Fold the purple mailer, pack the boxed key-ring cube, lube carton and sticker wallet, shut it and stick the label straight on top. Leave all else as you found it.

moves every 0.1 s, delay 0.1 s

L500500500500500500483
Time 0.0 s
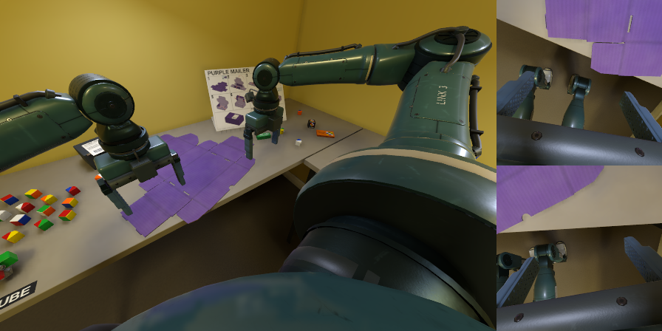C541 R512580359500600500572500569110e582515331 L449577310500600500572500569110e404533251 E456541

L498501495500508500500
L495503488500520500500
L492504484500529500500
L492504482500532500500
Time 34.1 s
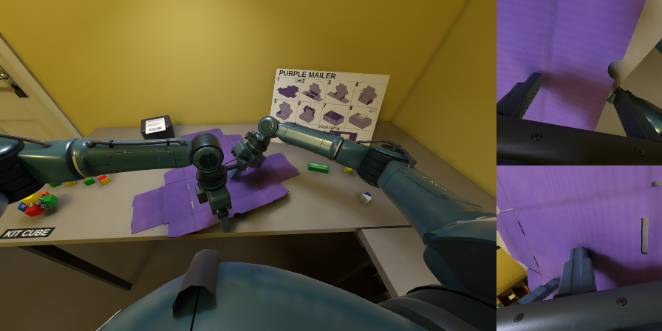C543 R486611349441576474570565530000e577565317 L481609313501600498540498408094e410542292 E487543

hold
hold
hold
L500500500500500500500
hold
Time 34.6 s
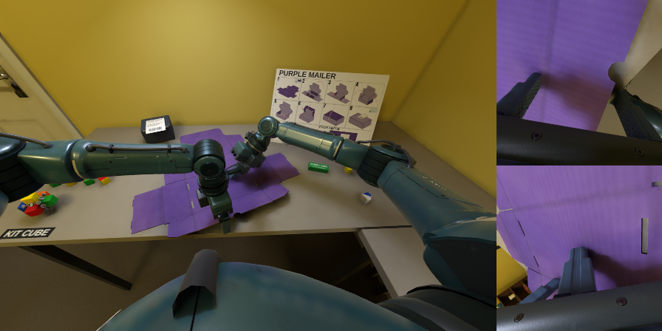C543 R486611349441576474570565530000e577565317 L481610313500600500540500408094e410542292 E487543

L498501505
L494501513
L493499515
L495493512
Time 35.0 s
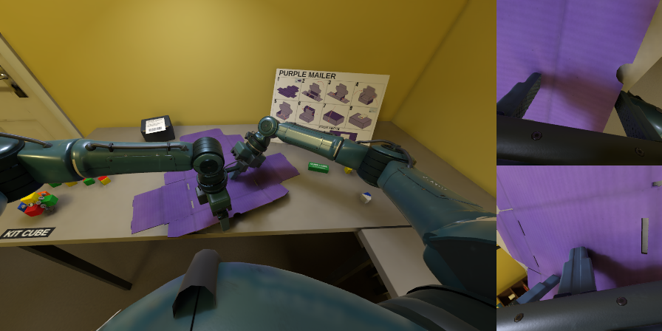C543 R486611349441576474570565530000e577565317 L480609316500600500540500408094e409542292 E487543

L497489508
L496488509
L496489510
L496489511
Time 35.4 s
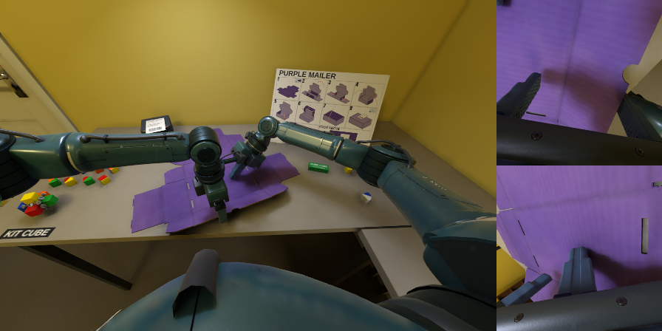C543 R486610349440576474570565530000e577565317 L478605319500600500540500408095e409540292 E487543

L495491513
L493493516
L492495519
L491498521e502496501
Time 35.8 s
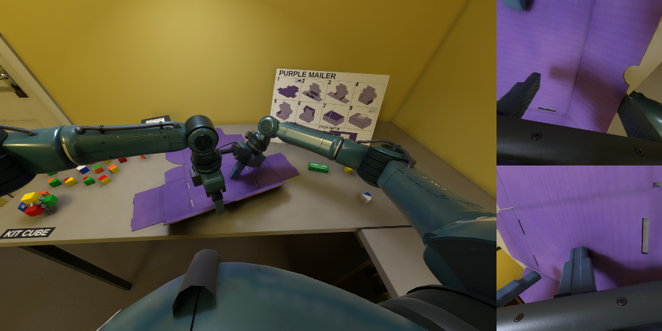C543 R486610350440576475570565530000e577565317 L476601324501600499539499408095e409539291 E487543

L493501517
hold
hold
hold
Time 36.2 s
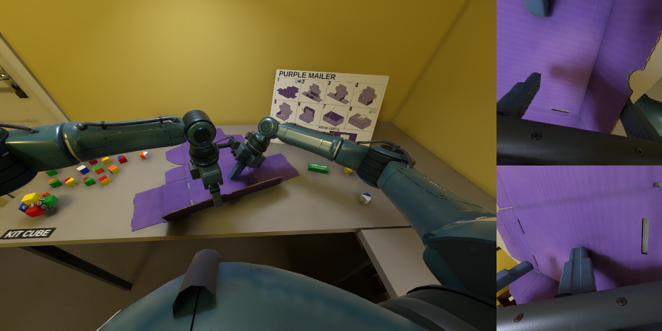C543 R486611349440576475570565530000e577565317 L475601327501600500540499408095e409539292 E487543

L500505500500500501460
L501510496500500501460
L502513494501500501460
L502514493501500500460
L503514493500499500460
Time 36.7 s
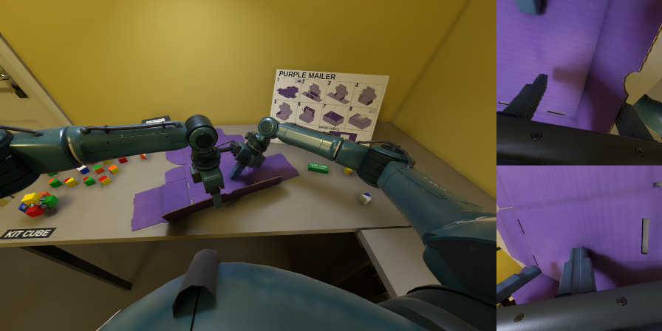C543 R486611349440576475570565530000e577565317 L476605325500600500539500408070e409540292 E487543

L502514494500499500460
L502511495500500500460
L501508496500500500460
L501506498500500500462
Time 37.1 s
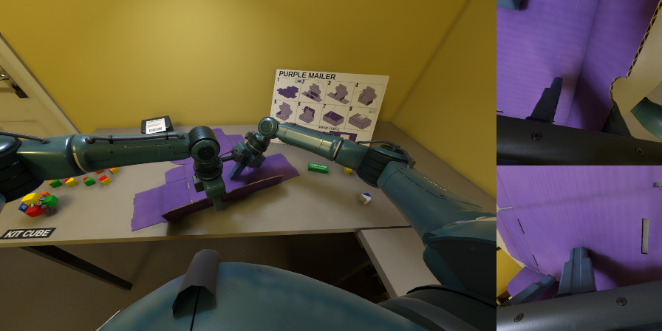C543 R486611349440576475570565531000e577565317 L477609322500600500539500408034e409542292 E487543

hold
L500504501
hold
L501505496498500500500
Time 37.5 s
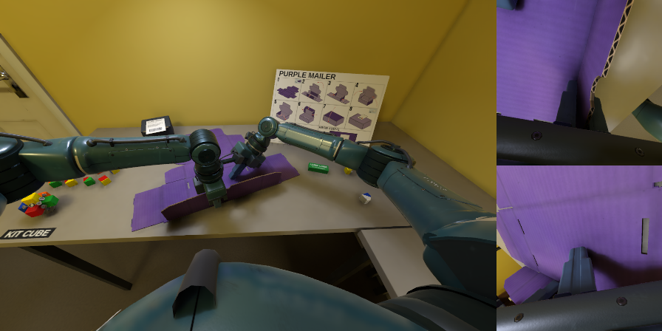C543 R486611349440576474570565531000e577565317 L477609323500600502540502408003e409543292 E487543

L501506496
L501508496
L501509496
L501510496
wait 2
R501496499 L501505496
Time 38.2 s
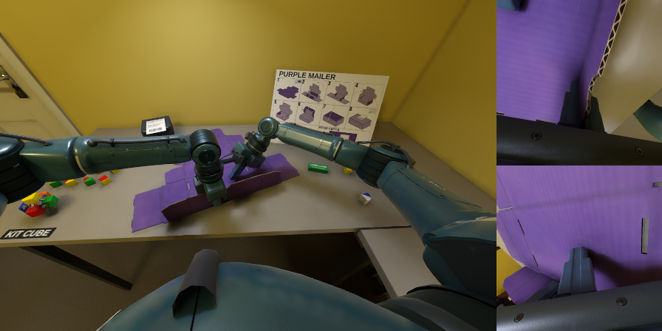C543 R486611349440576475570565531000e577566318 L477609323500600503540502408003e409543292 E487543

R501483498500501499500 L501502496
R501474498500503499500 L499500496498502500500
R502475497500506500500e511487501 L497500496498505500500
R502485495500509500500 L495500498499508500500
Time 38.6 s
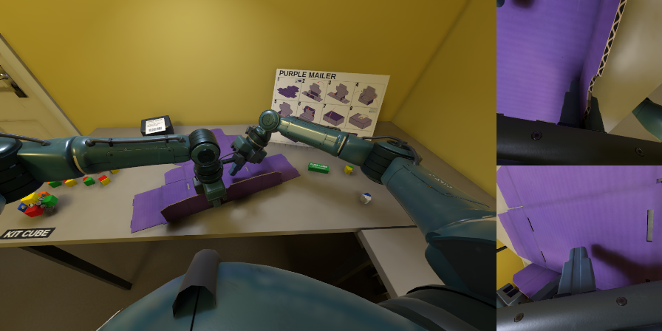C543 R486603348440577477572564528000e580561318 L477609322500600501537501407003e409542291 E487543

R503495495500510500500 L494500498499510500500e496497498
R502500495500509500500 L494500498499510500500e496496498
R502501496500507500500 L496502499499507500500
L498506500
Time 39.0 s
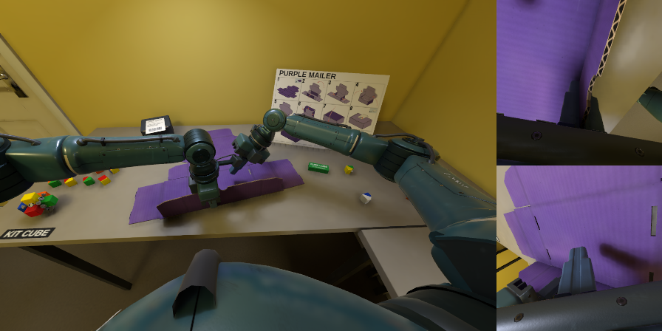C543 R487601346438577485575564518000e585560316 L474609321500600501525500403003e407541290 E487543

L499509500
L499509500499501500500
hold
hold
hold
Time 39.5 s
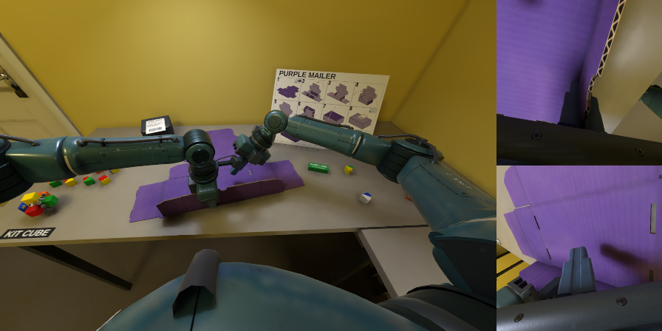C543 R487601346438577485575564518000e585560316 L474609321500600501524500403003e407542290 E487543

hold
hold
hold
R499501502
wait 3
R520497500500500500540 L499510500
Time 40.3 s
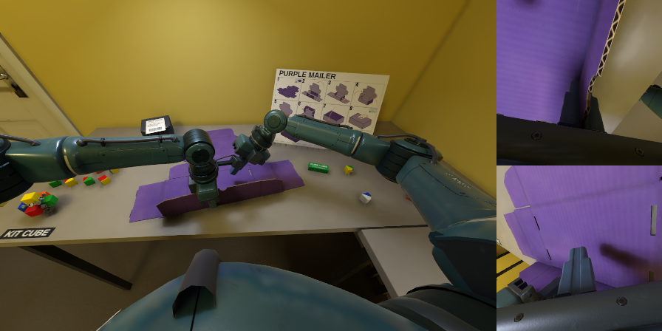C543 R487601346438577485575564518000e585560316 L474609321500600501524500403003e407542290 E487543

R541493500500500500540
R552491500500499500540
R551492499499499500540
R550492494499499500540e536489477
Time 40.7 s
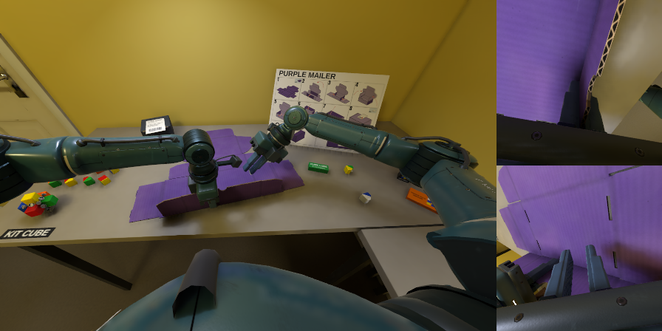C543 R506598346438577485575564518027e599558309 L474609321500600501524500403003e407542290 E487543

R548494488499499500533
R541496478
R532498471
R513499469
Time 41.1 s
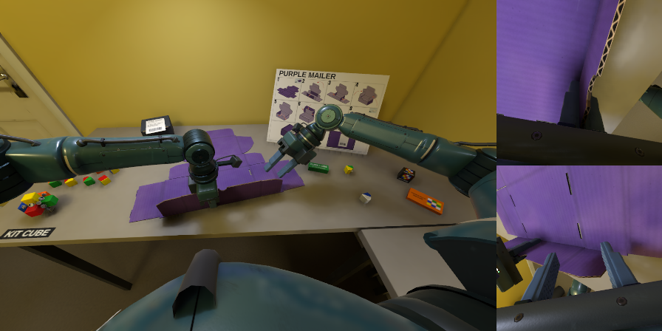C543 R523595337438577484575564519060e613554297 L474609321501600501524500403003e407542290 E487543

R493500473
R478501486
R472501501
R467501514
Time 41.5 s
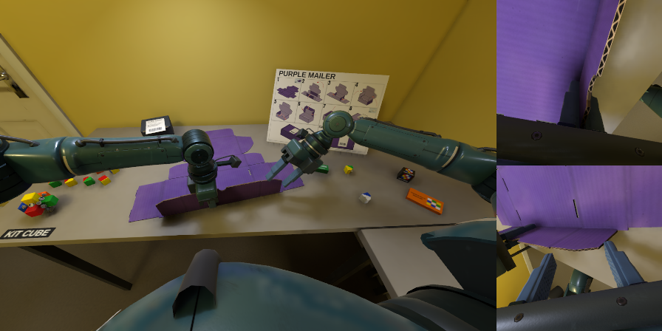C543 R520596332440579485577562518065e613554297 L473609322500600501524501403003e405542290 E487543

R464499521
R459499520e469507527 L508507500
R453499512
R456500503
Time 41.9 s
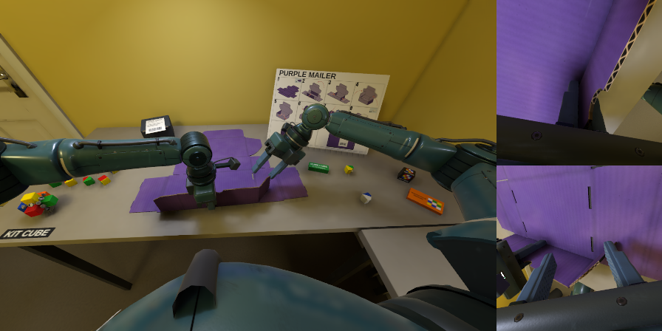C543 R507595340440578485576562520061e602556307 L474610321500600501522501402006e406542290 E487543

R468499498
R497494505 L501503501499498499500
R527489519 L500500501500497497500
R540487533 L500497501500497495500
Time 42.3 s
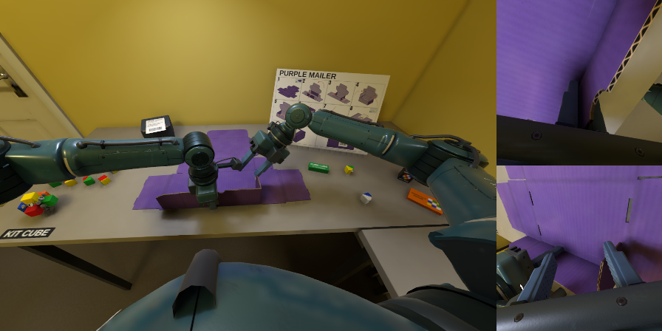C543 R505593343438577484575564519060e599556309 L474610321502600502522501402004e406542289 E487543

R533488540 L500495500500498494500
R522491548 L499494500500499494500
R513493553e474492518 L499494499500499494500
R506499556e464492522 L499494500501499494500
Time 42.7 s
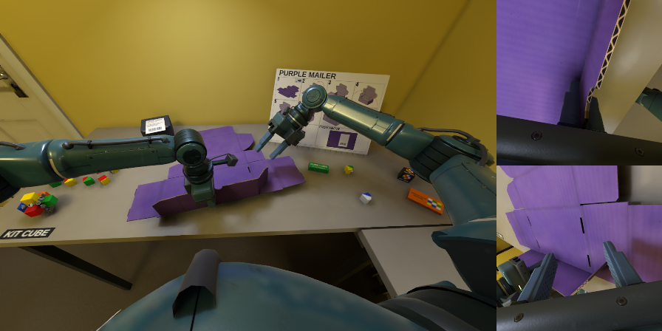C543 R515589362438576484574564518060e595554312 L474607321508600503523501403003e402542287 E487543

R501506554 L500494500501499495500
R497520544 L500496500500500496500
R493529531
R490535515
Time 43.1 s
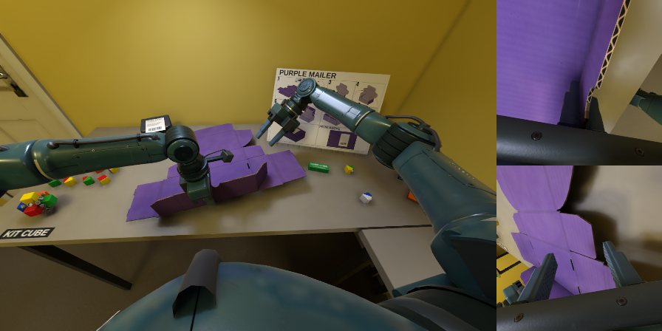C543 R515595380438576483574565519060e577554320 L473605321513599504523501403003e400542286 E487543

R486531503
R482519496
R479507495
R484501496
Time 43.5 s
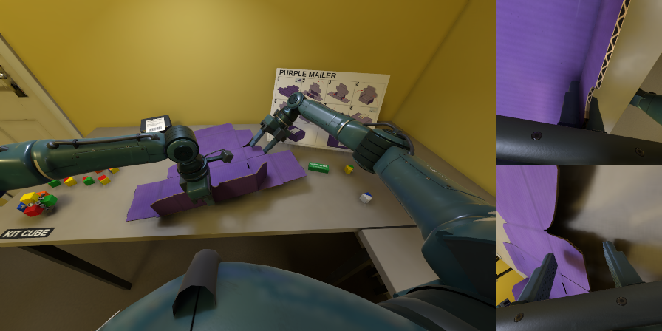C543 R508604380438577484574564519060e572558321 L473605321512599504523501403003e400542286 E487543

hold
R500501500
hold
L501501500
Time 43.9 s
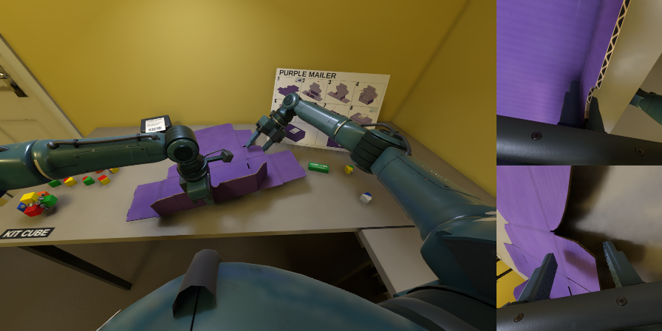C543 R506604380438577484575564519060e572558321 L473605321512599504523501403003e400542286 E487543

L501503500499500501500
L501506500499500502500
R498497500500500499500 L501507500499500503500
R496493499501500497500 L501508500499500504500
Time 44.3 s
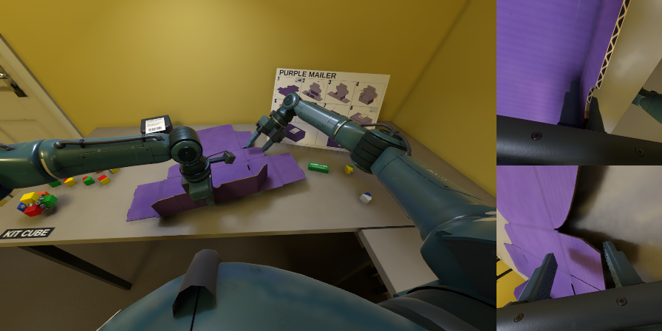C543 R506604380438577484575564518060e572558321 L474607321508600503523501403003e402542287 E487543

R494491498502500492500 L501508500498500504500
R493492498502499487500 L501507500498500504500
R491494498502498480500e478477507 L501507500499500504500
R491496498503498475500 L500507500499500504500
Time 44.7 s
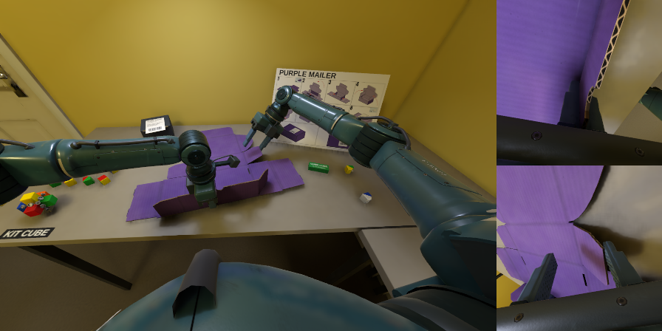C543 R503601379453587485585549521060e567552323 L474610321501600501524501403003e406542289 E487543

R491499498504499473500 L500506499
R491502498503499475500 L500505499
R494503499502500484500
R498502500501500494500
